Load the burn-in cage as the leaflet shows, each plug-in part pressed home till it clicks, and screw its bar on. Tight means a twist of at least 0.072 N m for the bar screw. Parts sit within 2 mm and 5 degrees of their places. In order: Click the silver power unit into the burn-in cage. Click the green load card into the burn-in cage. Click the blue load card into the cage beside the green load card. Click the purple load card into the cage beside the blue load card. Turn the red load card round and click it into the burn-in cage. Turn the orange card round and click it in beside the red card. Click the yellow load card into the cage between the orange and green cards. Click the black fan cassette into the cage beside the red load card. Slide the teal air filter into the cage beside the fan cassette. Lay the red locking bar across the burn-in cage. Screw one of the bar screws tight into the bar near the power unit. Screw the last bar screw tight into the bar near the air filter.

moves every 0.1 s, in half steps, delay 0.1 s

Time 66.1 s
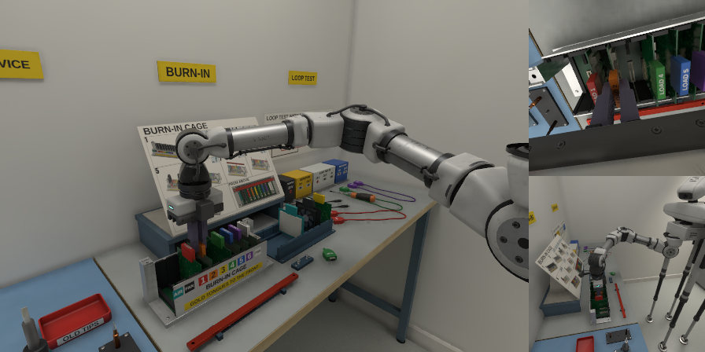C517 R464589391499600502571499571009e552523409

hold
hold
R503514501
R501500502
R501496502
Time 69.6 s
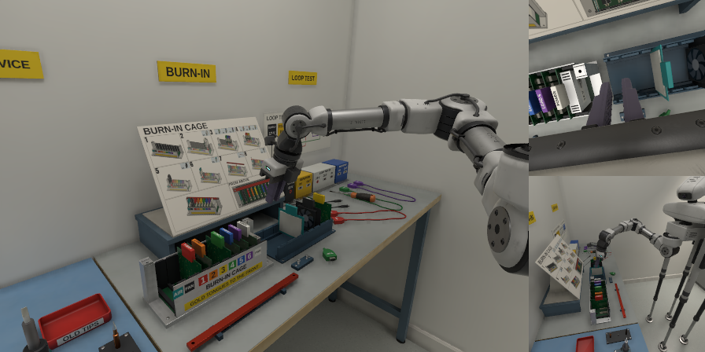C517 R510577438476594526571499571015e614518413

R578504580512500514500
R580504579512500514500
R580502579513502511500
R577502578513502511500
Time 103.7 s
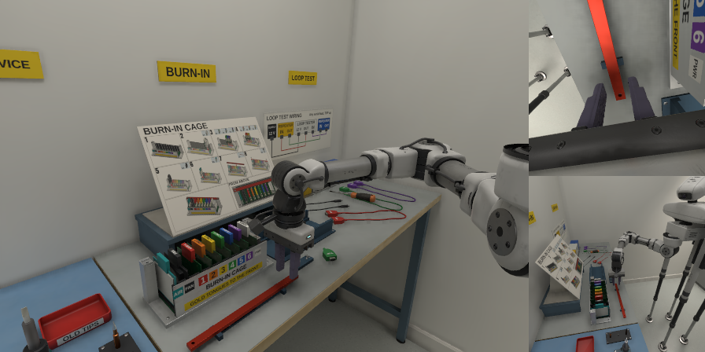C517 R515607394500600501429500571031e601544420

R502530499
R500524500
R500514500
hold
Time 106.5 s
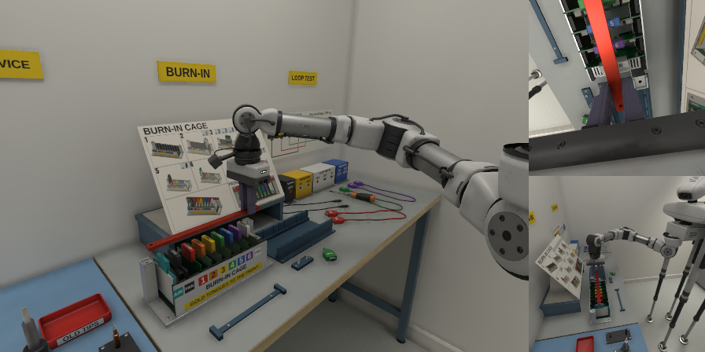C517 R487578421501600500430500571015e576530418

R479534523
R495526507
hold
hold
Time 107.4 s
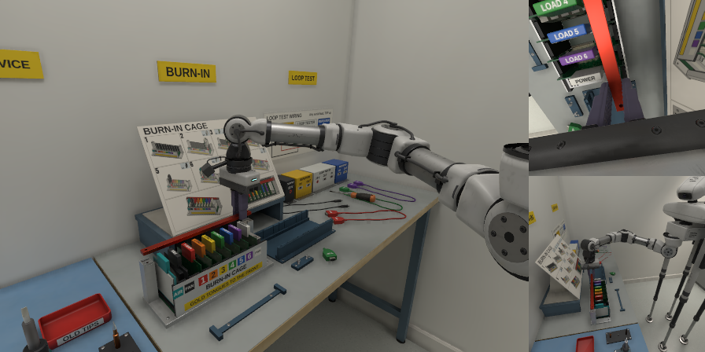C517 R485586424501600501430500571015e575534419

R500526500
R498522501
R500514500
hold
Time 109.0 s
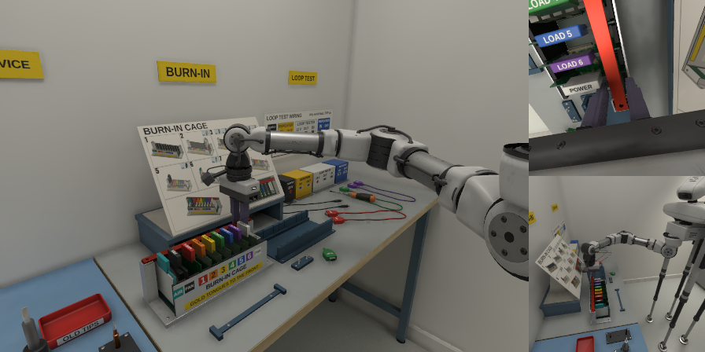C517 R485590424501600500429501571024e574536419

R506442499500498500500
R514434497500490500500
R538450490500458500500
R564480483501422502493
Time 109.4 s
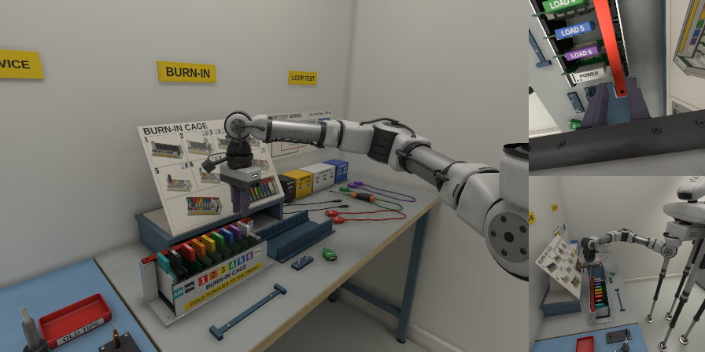C517 R487579424501600500426500567024e577530419

R582500478500402500500e581520510
R585508476500398500500
R587510475499398498500
R587510475499398498500e589502497
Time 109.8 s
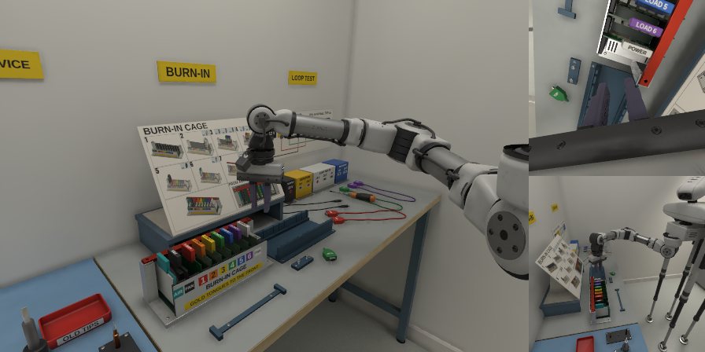C517 R503578419500600501400500506017e594534420

R581516478499398498500e582492491
R574526480499402498500e575506491
R559550483497424499500e562534493
R548574487498452501500e551544493
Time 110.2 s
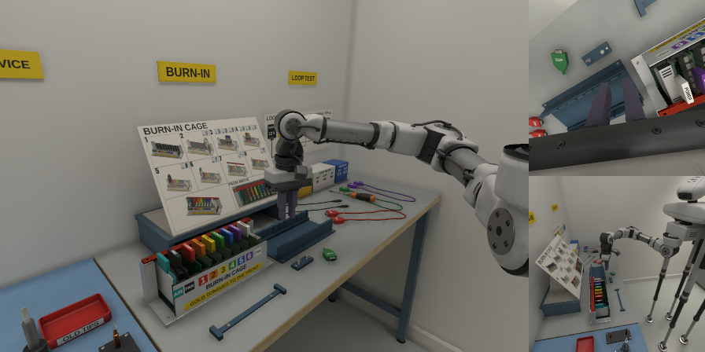C517 R519582415500600501419501441017e610536418

R528592494500478500500e532552496
R512596498e512550500
R500578500
R500554500500500500500
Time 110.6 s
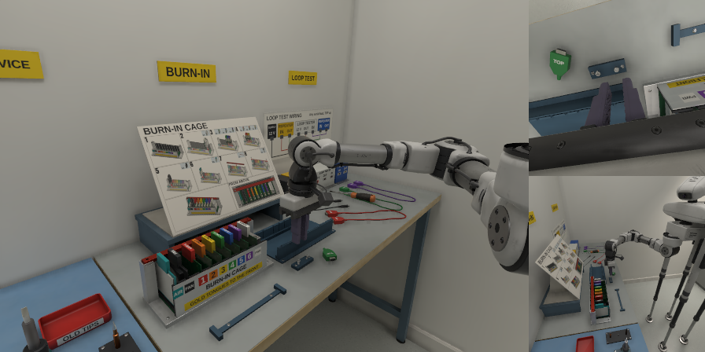C517 R524602413500600501429501430017e614546418

R500524500
hold
hold
R500512500
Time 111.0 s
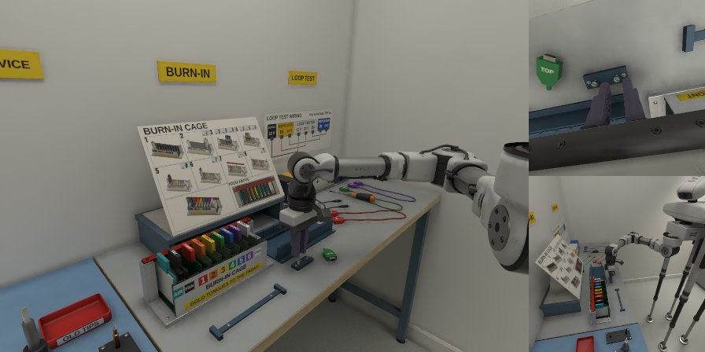C517 R524605413500600501429501429017e614547418

R502524499
R502530499
R502526499
R500516500
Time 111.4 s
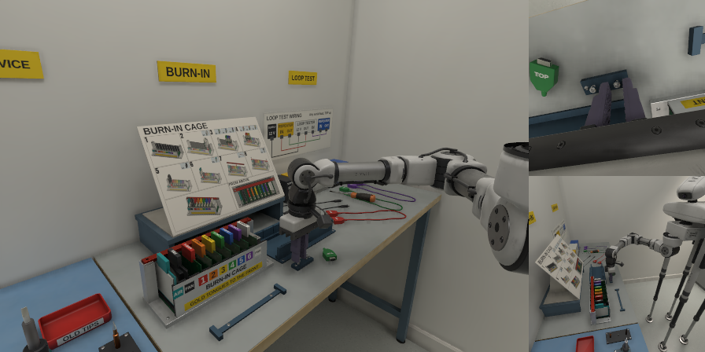C517 R524610413500600501429501429017e614550418

hold
hold
R500500500500500500483
hold
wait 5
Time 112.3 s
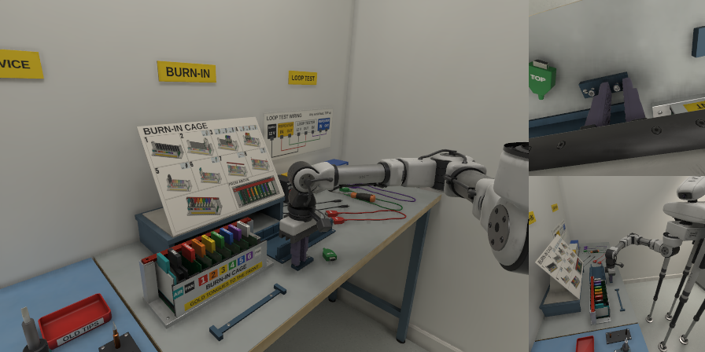C517 R524611413500600501429501429012e614550418

hold
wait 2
R500486500
R500468500
R500442500
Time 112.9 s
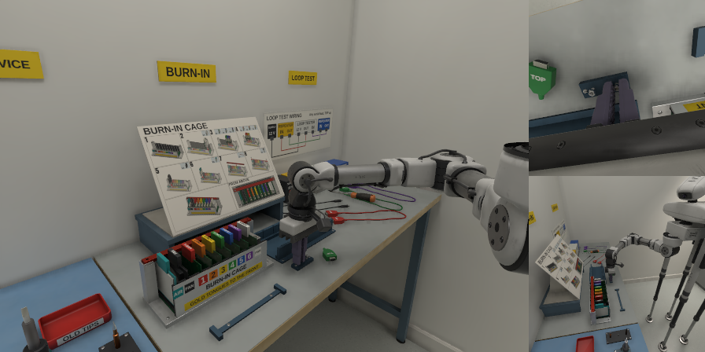C517 R524609413500600501429501430008e614549418

R500420500
R499400498
R497392499499498498500
R483396507499494498500
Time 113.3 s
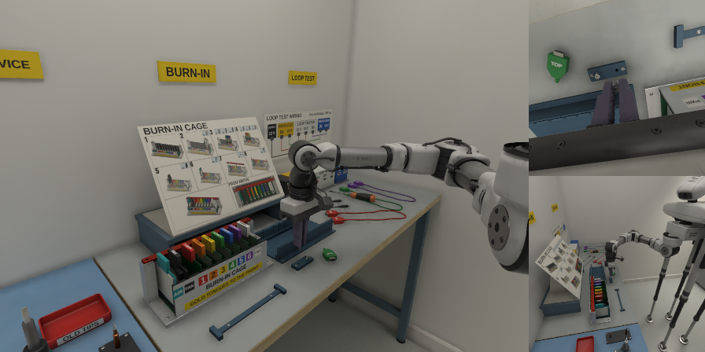C517 R524592413500600501429501430008e614539418

R463412516500490500500
R433444528500478500500
R412474539500468500500
R399494544500464500500
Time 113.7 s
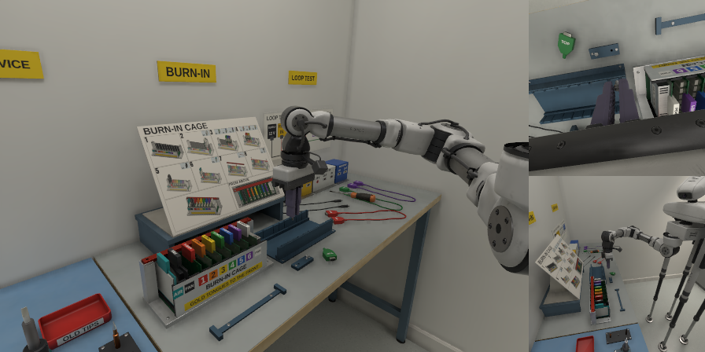C517 R515577417501600500437501422008e601532419

R397502545500464500500
R401508545501464502500
R412514539501468502500
R444524526503480501500
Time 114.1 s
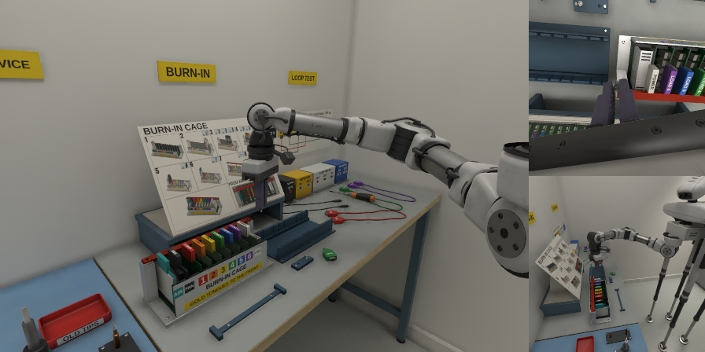C517 R492577427501600500461500408008e581533419

R473532513
R494524506
hold
hold
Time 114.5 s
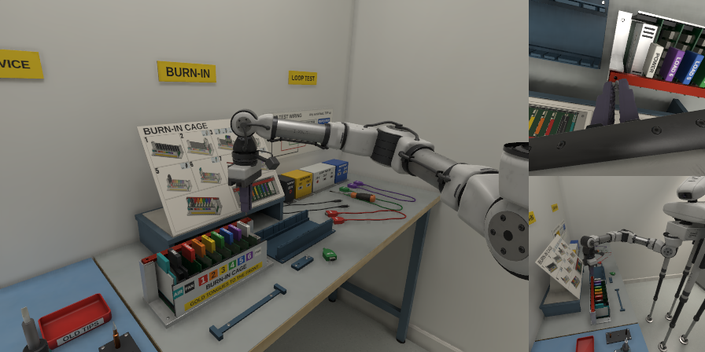C517 R489581429501600501464501407008e578535419

hold
R500510500
R500516500
R500520500
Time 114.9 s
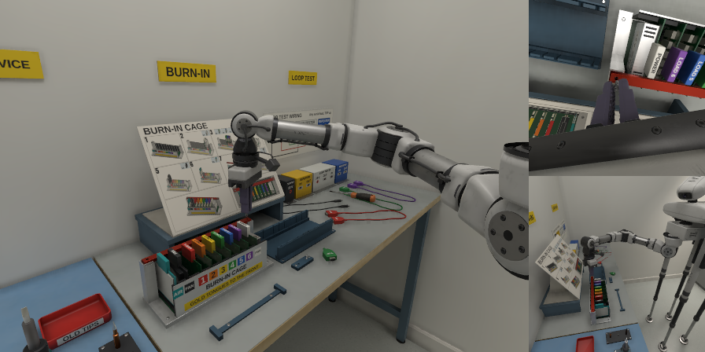C517 R489583429501600501464501407008e578535419

R500518500
R500512500
hold
hold
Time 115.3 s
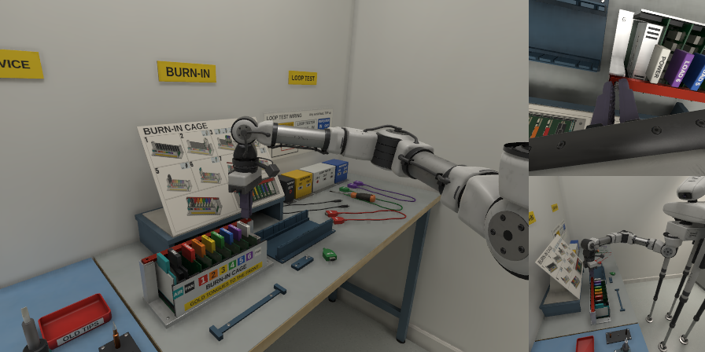C517 R489586429501600501464501407008e578537420

R500504500
R500510500
R500512500
R500512500
hold
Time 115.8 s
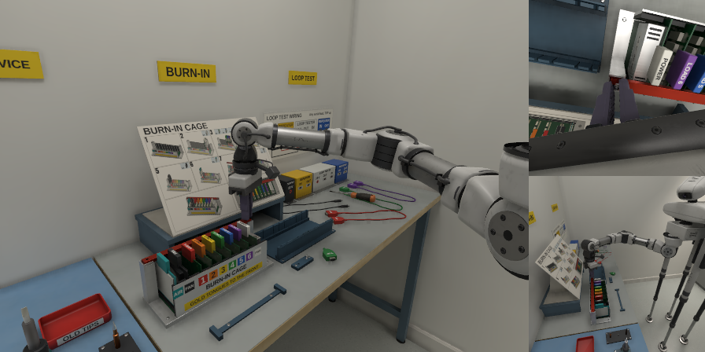C517 R489587429501600501464501407008e578537420

hold
R500506500500548500500e500506500
R500506500500596500500
R500506500500622500500
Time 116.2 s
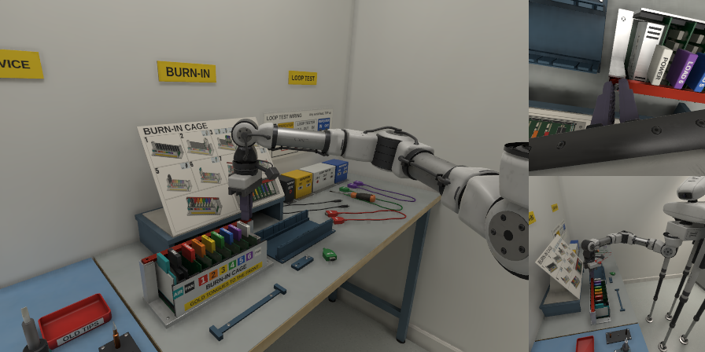C517 R489587429501600501446501416008e578538420

R500506500500624500500
R499506498500624500500
R499506498500624500500e498504501
R497506499500624500500
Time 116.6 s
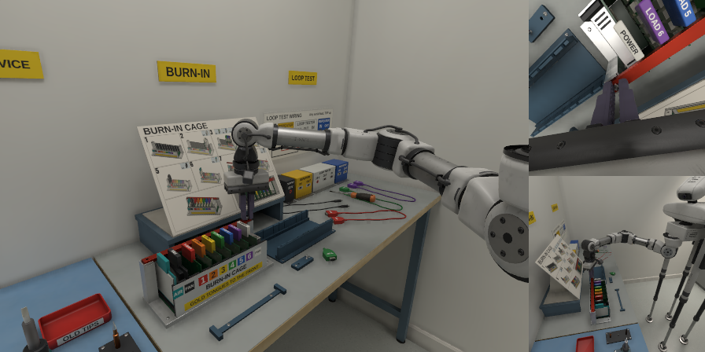C517 R489587429501600501401501486008e578537420

R497506499500624500500
R497506499501626502500
R497506499501626502500
R497506499501624502500
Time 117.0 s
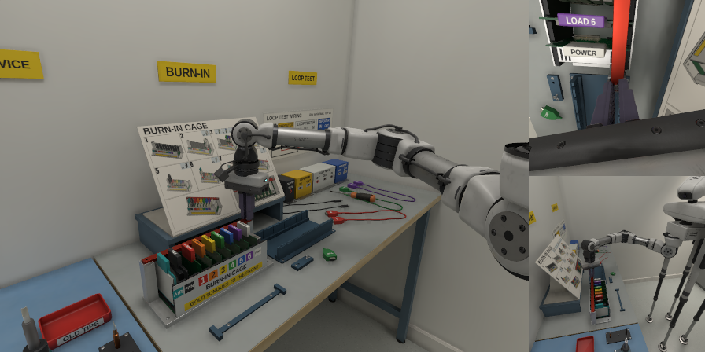C517 R489587429501600501425500566008e578536419

R496506500501624502500
R496506500501624502500
R496506500501626502500
R496506500501626502500
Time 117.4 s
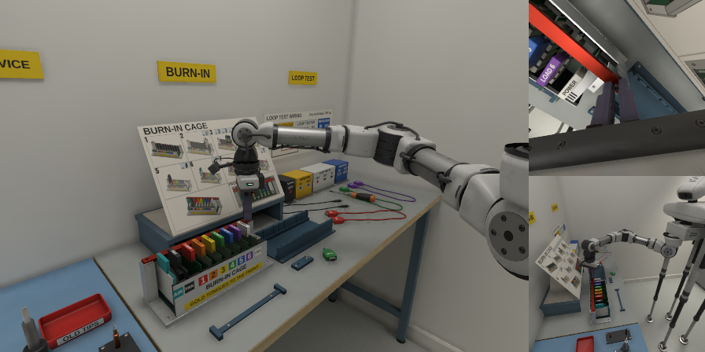C517 R489587429501600501512499599008e578533419

R496506500501624502500
R496506500501624502500
R496506502501624502500
R496506502501626502500e497496499
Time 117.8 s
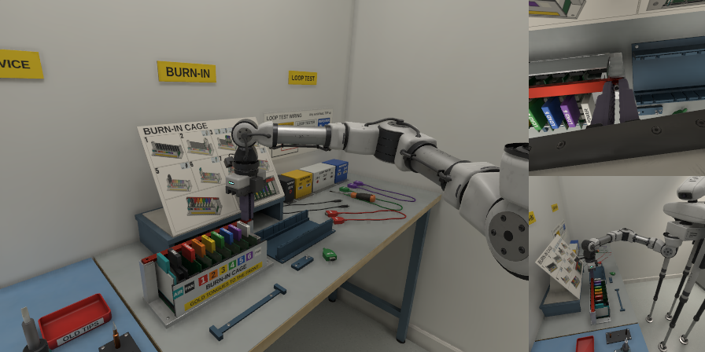C517 R489587428501600501583499555008e579531419

R496504502501626502500
R496504502501624502500
R496504502501624502500
R496504502501626502500
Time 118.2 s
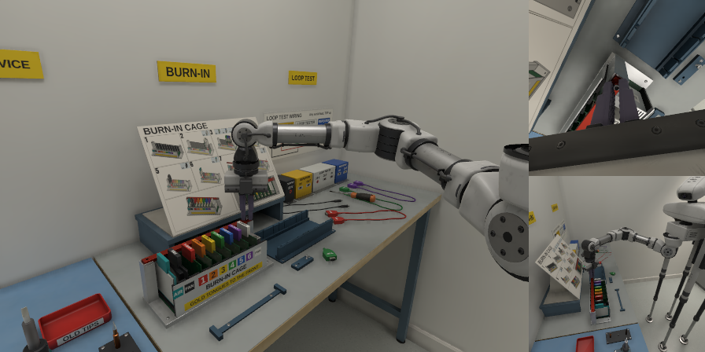C517 R489587428501600501596499473008e579529418

R496504502500626500500
R496504502500624500500
R498504501501616502500e499490498
R498504501501578502500
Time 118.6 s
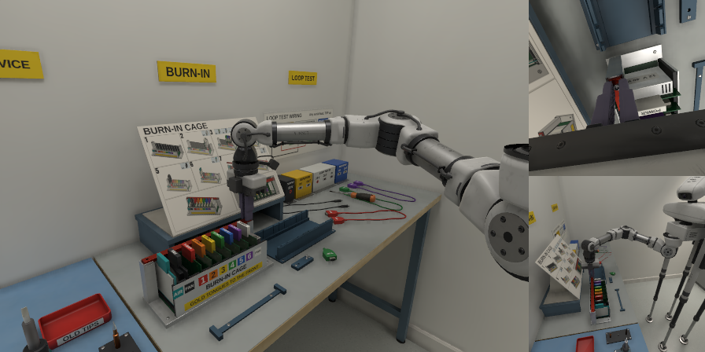C517 R489587429501600501543501410008e578526418

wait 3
R498504501500500500510
R498504501500500500506
hold
hold
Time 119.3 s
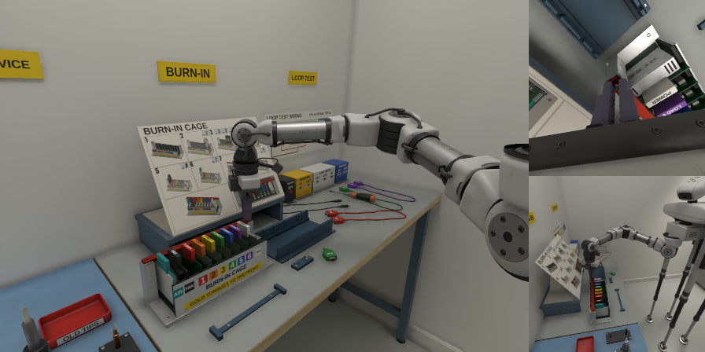C517 R489587429501600501530501405008e578526418

hold
hold
R500500500500474500500
R502498499500428500500
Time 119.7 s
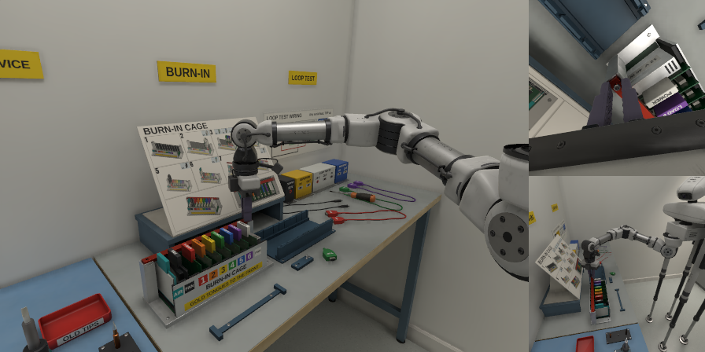C517 R489588429501600501531501405014e578526418

R502498499500392500500
R502498499500378500500
R500498500500376500500
R500500500500376500500
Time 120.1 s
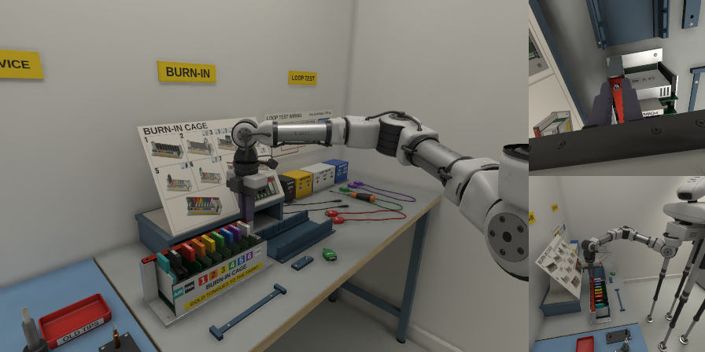C517 R489587428501600501587500450014e579528418

R500500500500376500500
R500500500500376500500
R500500500500374500500
R500500500500374500500
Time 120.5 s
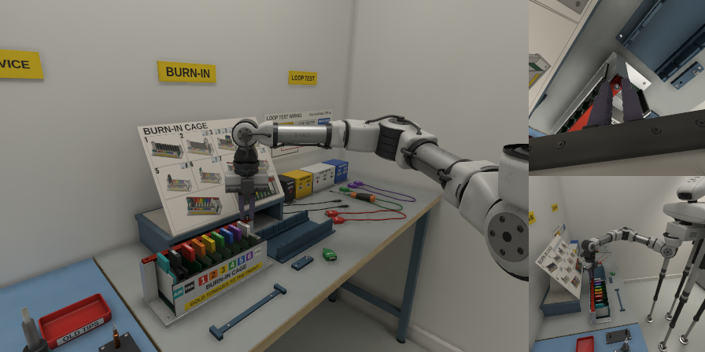C517 R489587428500600501594499534014e579531419

R500500500500376500500
R500500500500376500500
R500500500502376499500
R500500500502376499500
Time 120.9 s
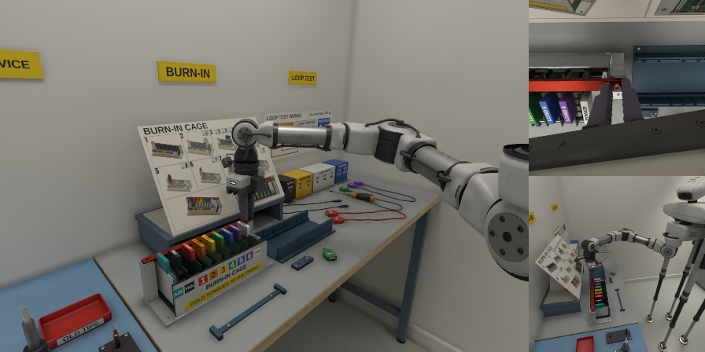C517 R489587428501600501534499594014e579533419

R500500500500376500500
R500500500498374501500
R501500502500374500500
R500502500500376500500
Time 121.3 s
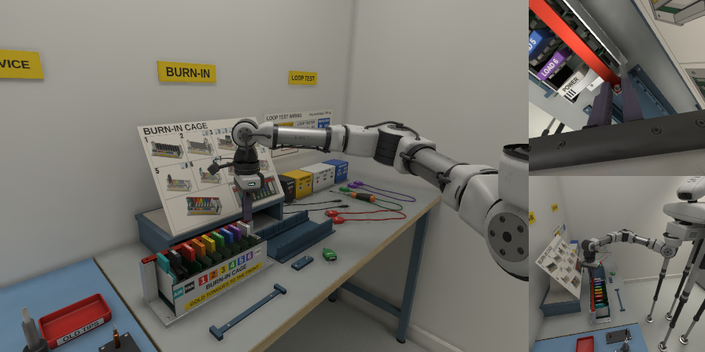C517 R489587428500600501441499581014e579535419

R500500500500376500500
R500500500500376500500
R500500500502376499500e498512501
R500500500500376500500
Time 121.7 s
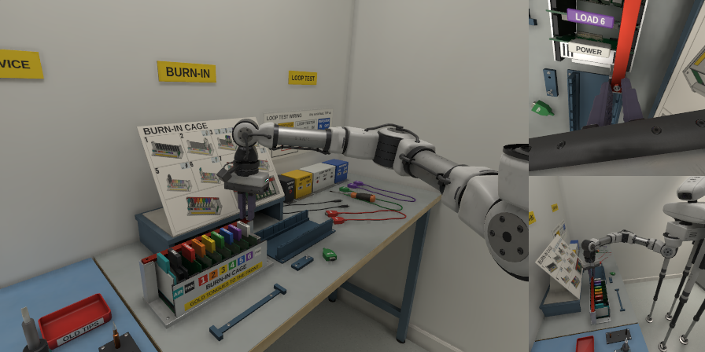C517 R489587428500600501402500518014e579536420

R500500500499374498500
R501500502499374498500
R500500500500376500500
R500500500500376500500
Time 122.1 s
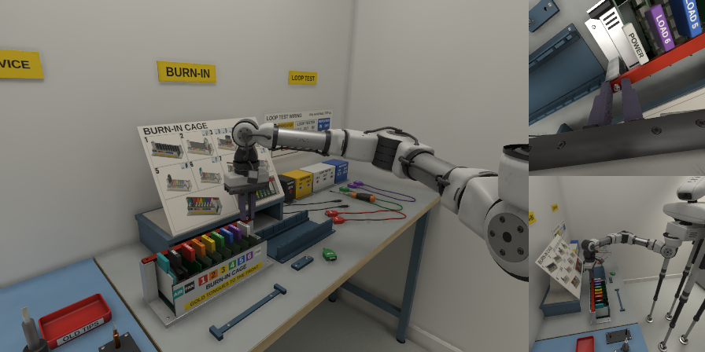C517 R489587429501600501423501436014e578538420

R500502500500402500500
R499506498500446500500
R499508498
R500506500
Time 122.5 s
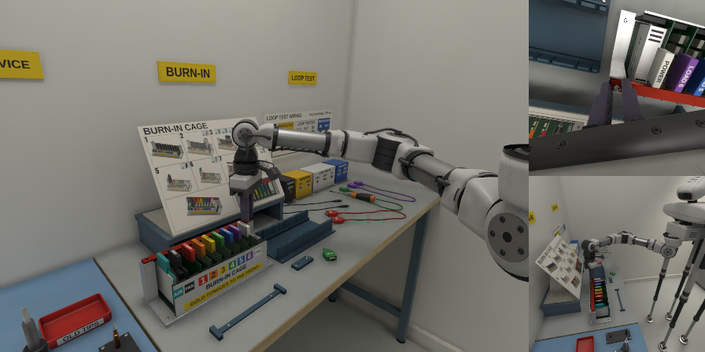C517 R489588428501600501469501405014e578539420

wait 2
R500502500
R500498500500502500486
R500496500
hold
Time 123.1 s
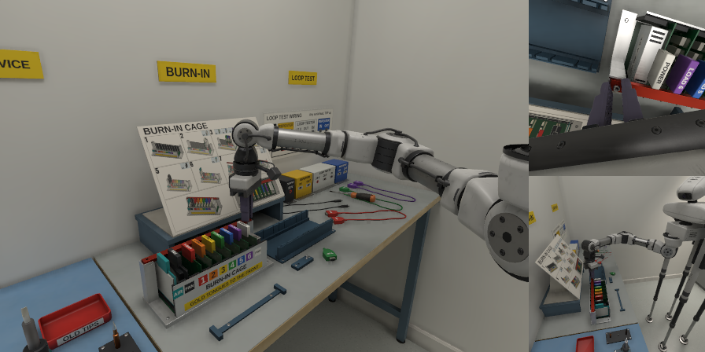C517 R489587428500600501469501405014e579538420

hold
hold
hold
R500500500500508500500
R500500500500548500500
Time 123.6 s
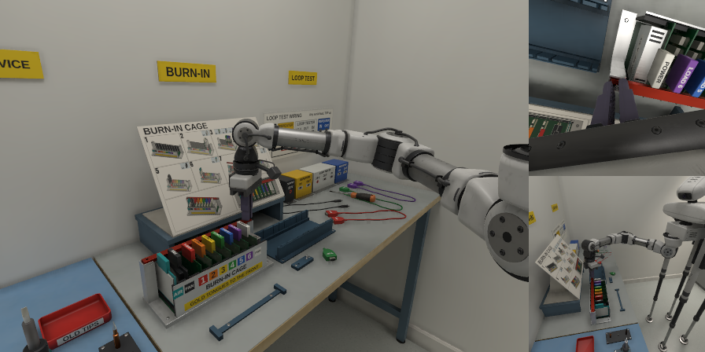C517 R489587429500600501468501405008e579538420

R500500500500592500500
R500500500500618500500
R500500500500624500500e500500500
R500500500500626500500
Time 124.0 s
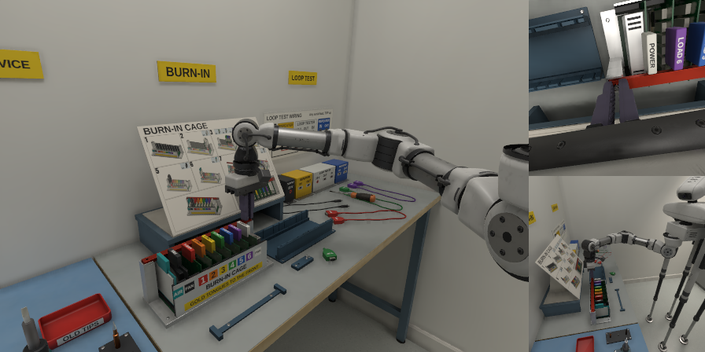C517 R489587428501600501418501442008e579537420

R500500500500626500500
R500500500500624500500
R500500500500624500500
R500500500500624500500
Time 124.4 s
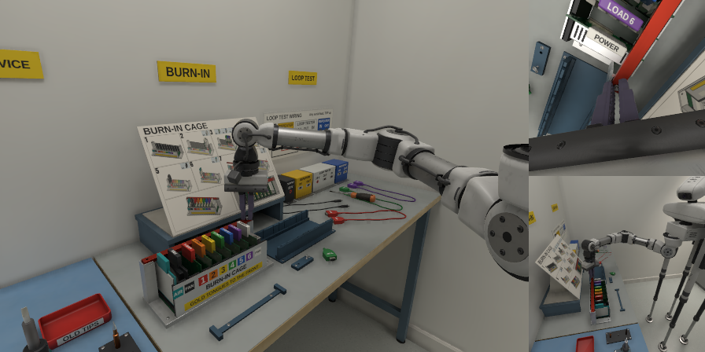C517 R489587428501600501407500536008e579536420

R500500500500626500500
R500500500500626500500e500498500
R500500500500624500500
R500500500500624500500
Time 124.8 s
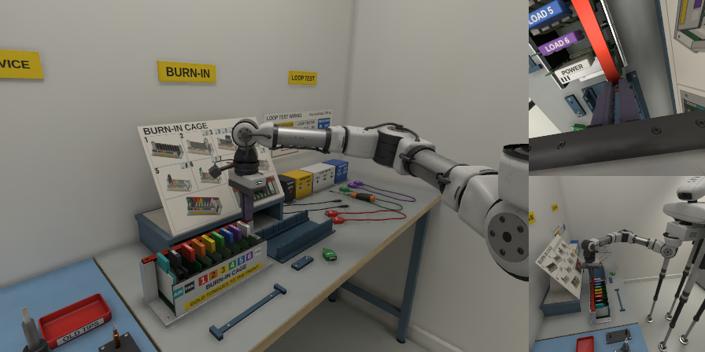C517 R489587429501600501458500591008e579535419

R500500500500624500500
R500500500500626500500
R500500500500626500500
R500500500500624500500
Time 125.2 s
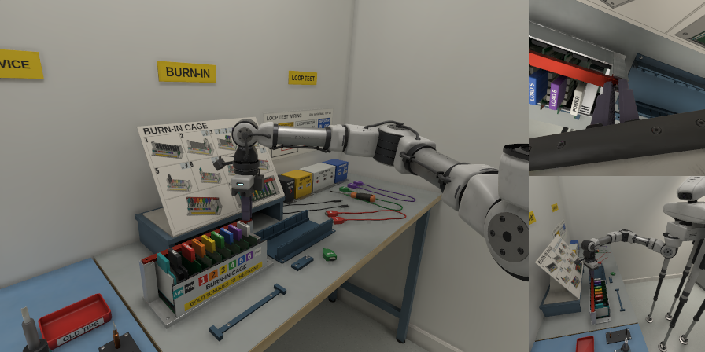C517 R489587429501600501542499591008e579533419

R500500500500624500500
R500500500500624500500e502494499
R500500500500626500500
R499500498500624500500
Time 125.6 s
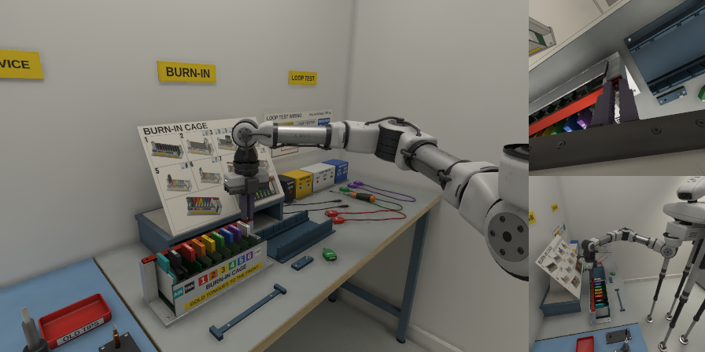C517 R489587429501600501599499515008e579531419

R499500498500624500500
R499500498500624500500
R499500498500626500500
R499500498500626500500
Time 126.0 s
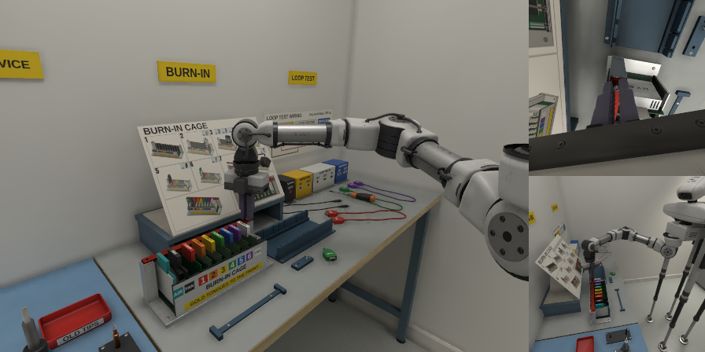C517 R489587429501600501582500443008e579527418

R499500498500616500500e501490497
R499500498500576500500
hold
R499500498500506500500
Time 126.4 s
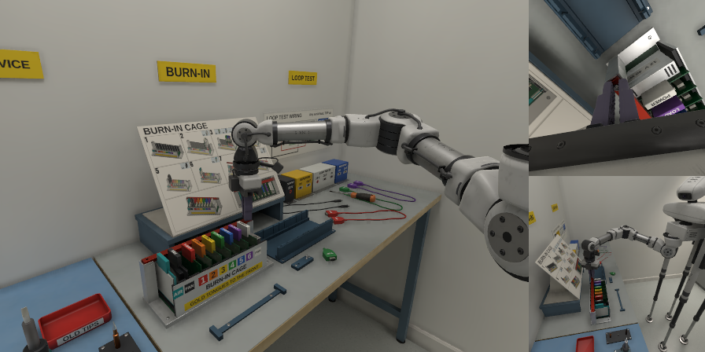C517 R489587429501600501530501404008e579526418

hold
hold
R499500498500498500510
R499500498500498500506
R499498498
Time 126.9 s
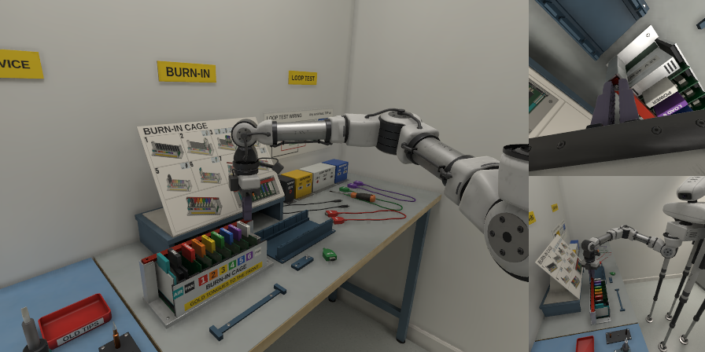C517 R489587429501600501528501404008e578526418

hold
hold
hold
R501500502501492502500
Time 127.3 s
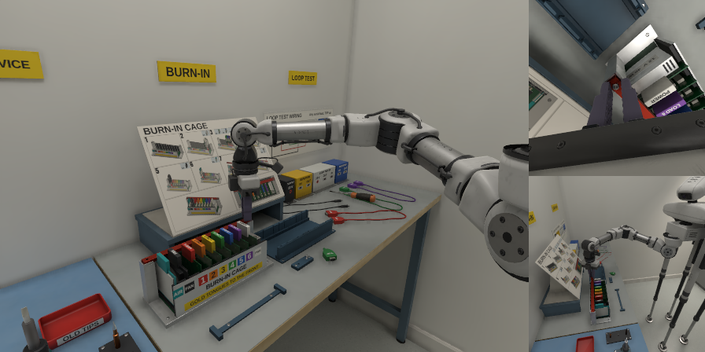C517 R489587428501600501529501404014e578526418

R501500502500452500500
R500500500500406500500
R500502500500380500500
R500502500500376500500
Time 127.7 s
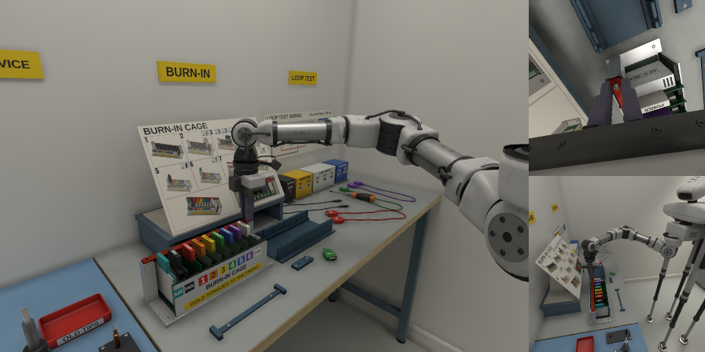C517 R489587428501600501574500433014e579528418

R501500502500376500500
R500500500500374500500
R500500500500374500500
R500500500500376500500
